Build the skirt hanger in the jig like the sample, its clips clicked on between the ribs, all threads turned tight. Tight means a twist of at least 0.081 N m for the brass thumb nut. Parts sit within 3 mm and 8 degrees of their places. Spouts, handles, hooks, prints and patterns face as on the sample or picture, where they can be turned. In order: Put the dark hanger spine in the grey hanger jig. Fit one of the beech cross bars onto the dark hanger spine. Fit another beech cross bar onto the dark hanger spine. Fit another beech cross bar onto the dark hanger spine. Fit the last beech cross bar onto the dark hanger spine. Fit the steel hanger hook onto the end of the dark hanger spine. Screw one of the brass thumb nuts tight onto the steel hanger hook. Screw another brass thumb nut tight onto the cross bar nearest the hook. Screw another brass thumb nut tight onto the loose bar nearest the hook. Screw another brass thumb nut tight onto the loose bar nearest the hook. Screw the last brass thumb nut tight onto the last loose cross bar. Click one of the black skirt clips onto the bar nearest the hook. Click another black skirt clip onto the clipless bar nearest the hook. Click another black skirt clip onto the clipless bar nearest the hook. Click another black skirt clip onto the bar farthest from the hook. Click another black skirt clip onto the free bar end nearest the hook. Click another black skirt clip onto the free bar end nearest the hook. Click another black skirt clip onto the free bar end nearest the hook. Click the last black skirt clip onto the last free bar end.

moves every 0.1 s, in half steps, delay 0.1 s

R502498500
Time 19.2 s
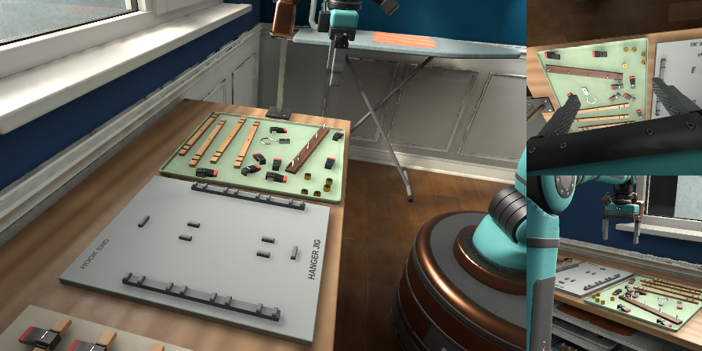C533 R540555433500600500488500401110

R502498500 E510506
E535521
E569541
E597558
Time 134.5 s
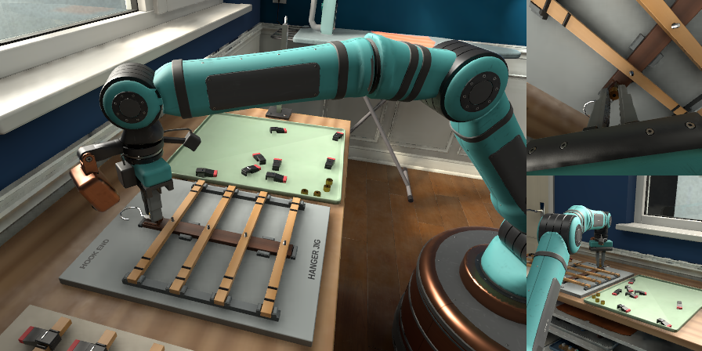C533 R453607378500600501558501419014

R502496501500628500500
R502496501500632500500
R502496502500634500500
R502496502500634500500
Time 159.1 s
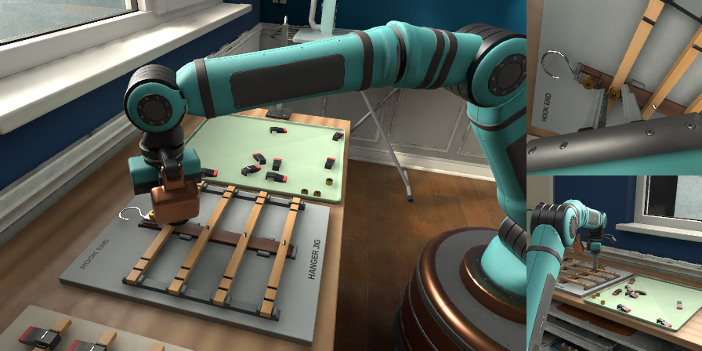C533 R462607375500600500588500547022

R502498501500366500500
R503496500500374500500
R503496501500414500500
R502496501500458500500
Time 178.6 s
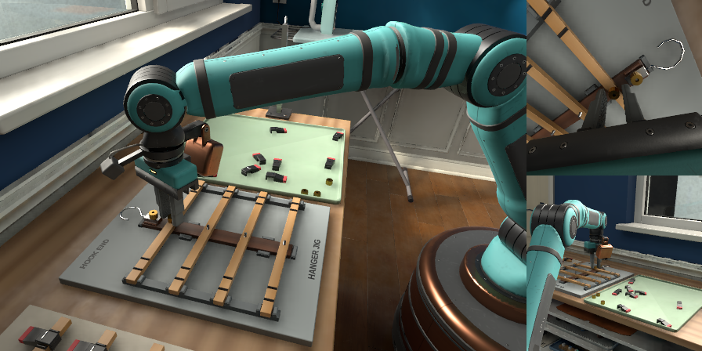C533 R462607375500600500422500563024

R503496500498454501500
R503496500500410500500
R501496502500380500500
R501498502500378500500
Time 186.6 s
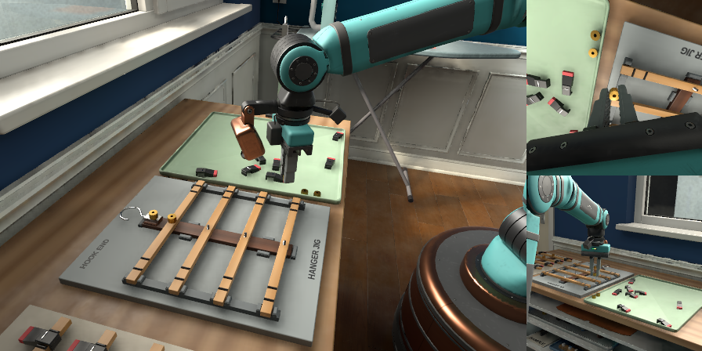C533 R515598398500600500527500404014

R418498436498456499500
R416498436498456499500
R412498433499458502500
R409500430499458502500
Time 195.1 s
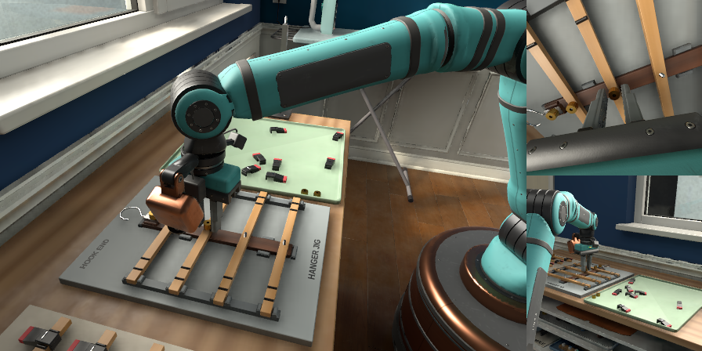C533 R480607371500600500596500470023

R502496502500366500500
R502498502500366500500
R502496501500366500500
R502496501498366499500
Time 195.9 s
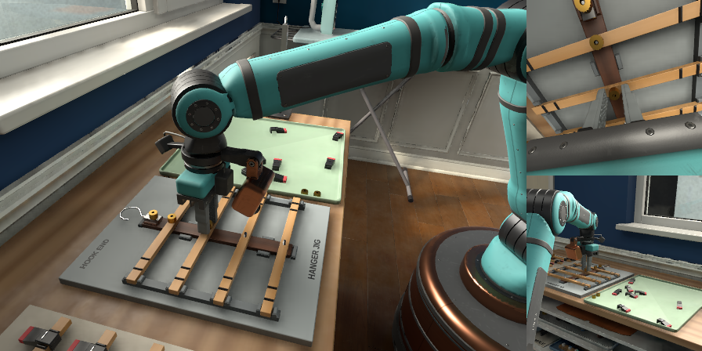C533 R480607371500600500513500599023

R502498502
hold
hold
R502496502500502500488
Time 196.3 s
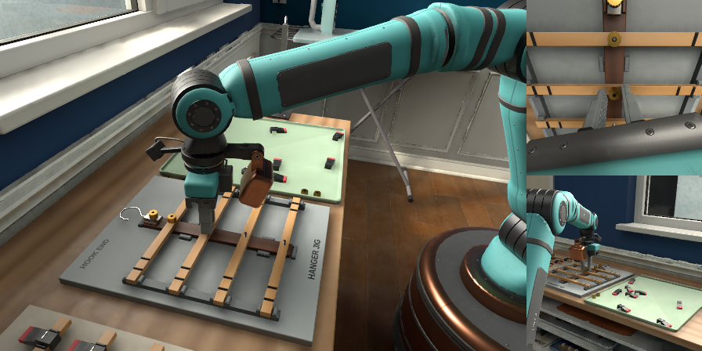C533 R480607371500600500502500600023

hold
hold
hold
R502496502500508500500
R502496500500546500496
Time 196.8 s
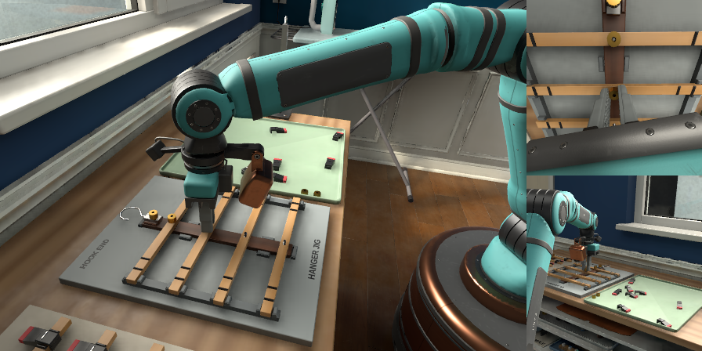C533 R480607371500600500503500600014

R502496500500590500500
R502496502500620500500
R502496501500630500500
R501496502500632500500
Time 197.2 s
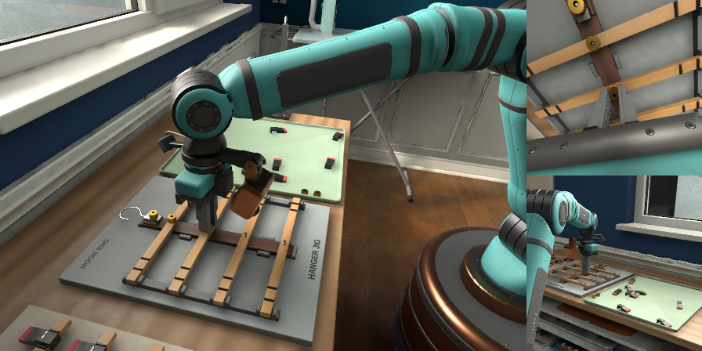C533 R480607371500600500555500584014

R501496502500634500500
R502496501500634500500
R502496501500634500500
R501496502500634500500
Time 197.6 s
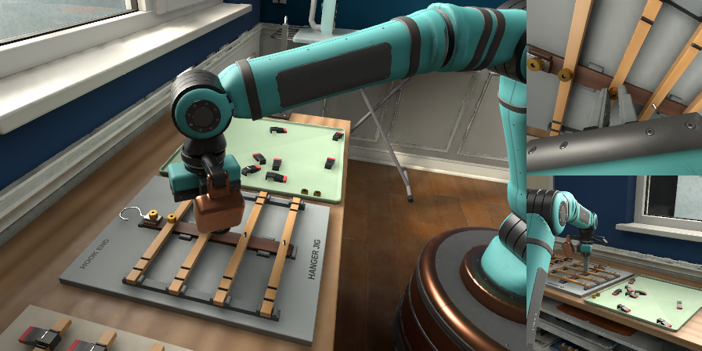C533 R480607371500600500597500526014

R502496502500634500500
R502496502500634500500
R503496501500632500500
R503496501500632500500
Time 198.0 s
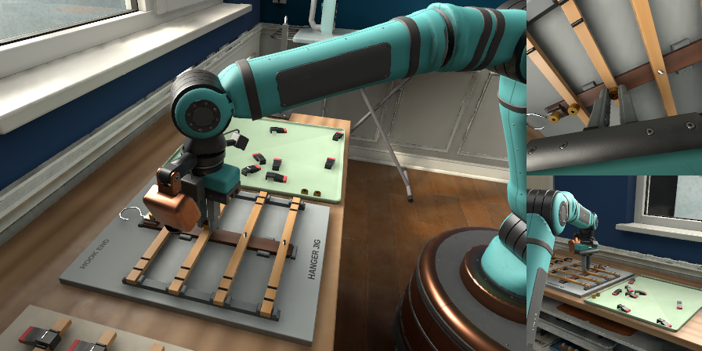C533 R480607371500600500584500446014

R501496501500634500500
R502496501500634500500
R502496501500634500500
R502496502500634500500
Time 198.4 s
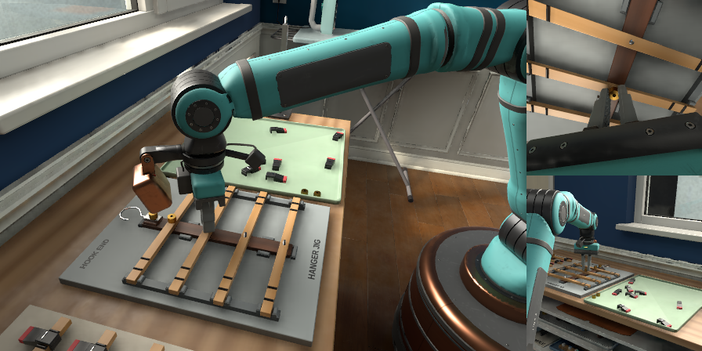C533 R480607371500600500517500401014

R502496502500634500500
R502496501500634500500
R503496501500632500500
R503496500500632500500
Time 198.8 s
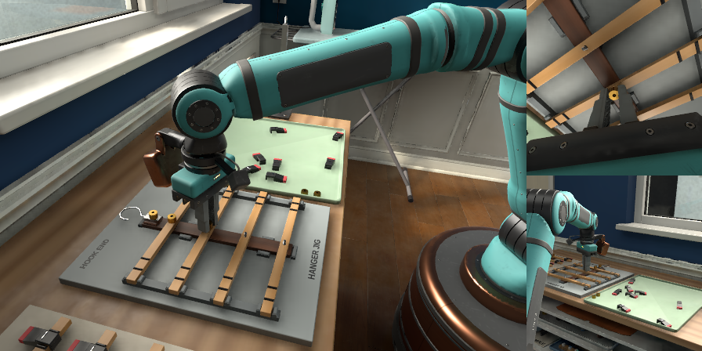C533 R480607371500600500438500421014

R502496501500634500500
R502496501500634500500
R501496502500634500500
R502496502500632500500
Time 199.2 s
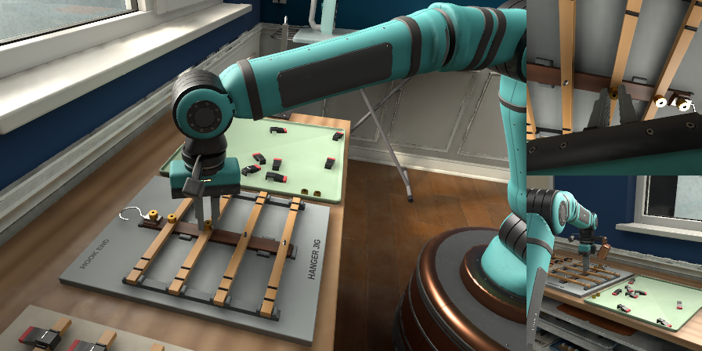C533 R480607371500600500400500493014

R502496502500634500500
R503496501500634500500
R503496501499626498500
R501496501499586499500
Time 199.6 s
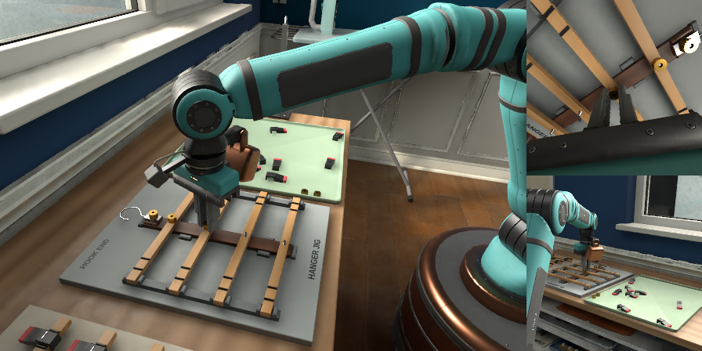C533 R480607371500600500435500576014

R502496501500544500500
hold
hold
hold
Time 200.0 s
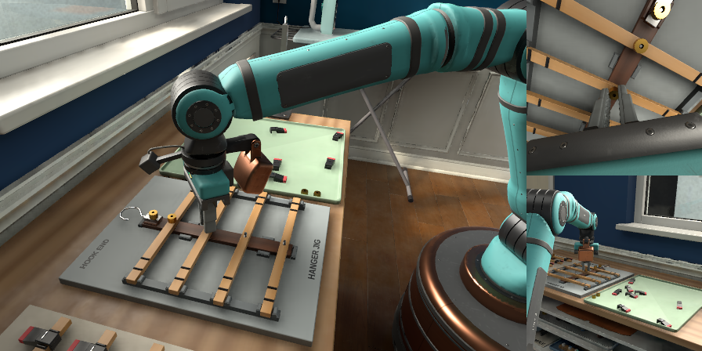C533 R480607371500600500459500591014

R502496501500500500510
R502496501500494500509
R502496501500456500500
R501498503500412500500
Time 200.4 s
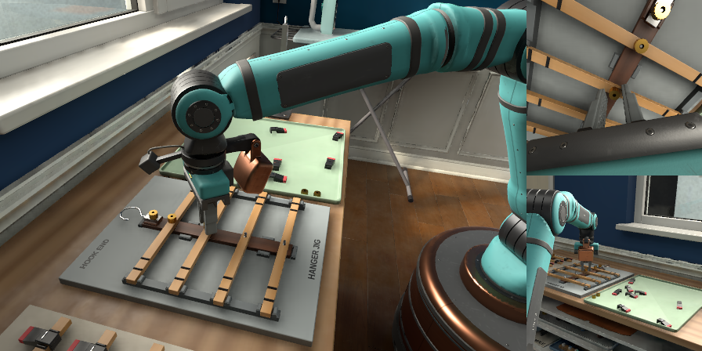C533 R480607371500600500457500590023

R501498503500380500500
R503498502500368500500
R503496500500366500500
R503496501498366501500
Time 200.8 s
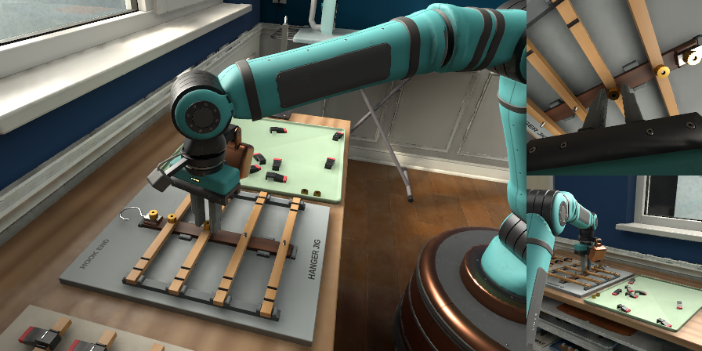C533 R480607371500600500408500539023

R502496501498366501500
R502496502500366500500
R502496502500366500500
R502496501499368502500
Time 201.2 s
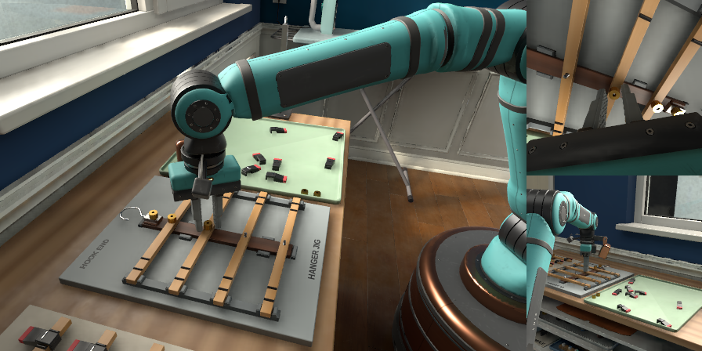C533 R480607371501600500414501449023

R502498501499368502500
R501496501499366501500
R501496502500366500500
R501496502500366500500
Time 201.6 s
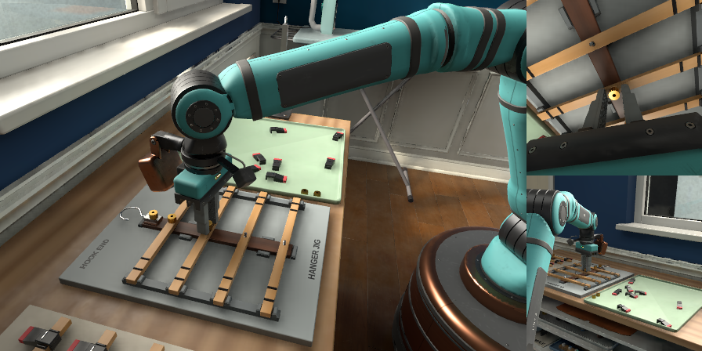C533 R479607371500600500480500402023

R502496502500366500500
R504498502498366500500
R503498503498366500500
R501496503499368502500
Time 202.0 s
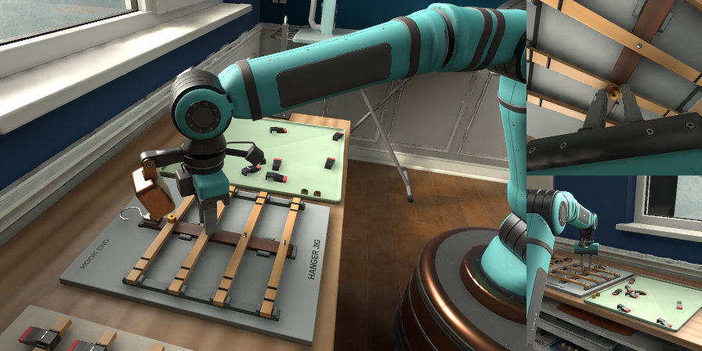C533 R480607371500600500551500414023

R502496501499368502500
R503496500500366500500
R503498501500366500500
R501498502500366500500
